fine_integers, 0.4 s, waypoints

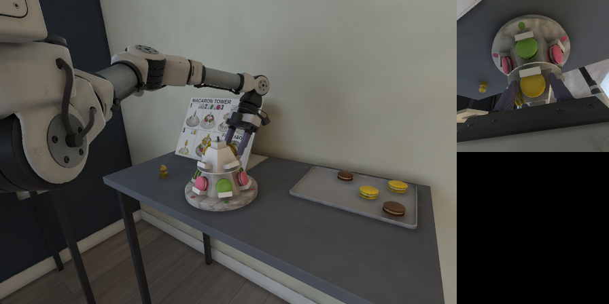R 774 -34 987, -44 24 -86, -46 -89 -1, 62. Base. Camera 104 -311 1225, 87 38 -32, 39 -92 -5
77393,-3428,98652,-28280,6863,7571,6177,0,0,0

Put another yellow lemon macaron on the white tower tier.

79490,-5023,102325,-28403,6916,7449,6177,-27,-10,1
